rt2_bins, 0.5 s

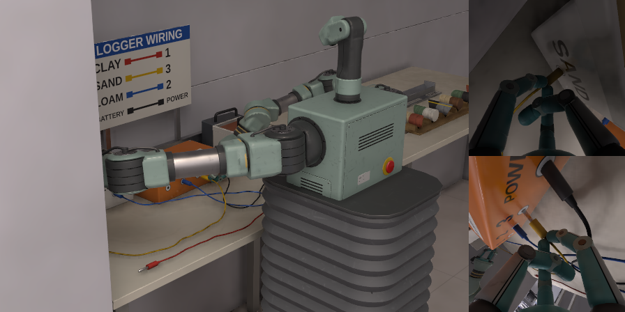R 521 -5 903, 26 57 -78, -90 -13 -40, 13, tips 0 28 100, 10 2 145, -6 -2 142. L 614 500 904, 43 -12 -89, 86 -24 45, 14, tips 0 -28 100, 9 -3 144, -7 -3 143. Base. Camera -1025 1479 1821, 65 -66 -37, -72 -70 0

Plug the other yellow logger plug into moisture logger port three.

0 146 127 132 130 112 119 255 128 128 127 128 128 128 129 127 128 128 128 128 128 128 128 255 128 128 128 128 128 128 128 128 128 128 128 128
